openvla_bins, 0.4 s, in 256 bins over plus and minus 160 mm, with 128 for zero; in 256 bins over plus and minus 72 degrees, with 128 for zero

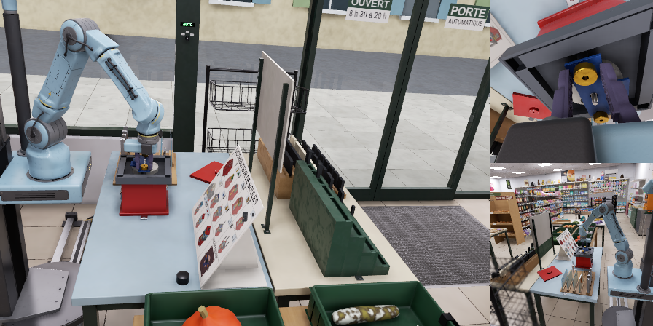R -326 9 1449, -8 90 42, -100 -6 -7, 30. Base. Camera 1625, 9 -90 -42

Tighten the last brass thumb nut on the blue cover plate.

123 124 135 135 49 91 108 128 128 128
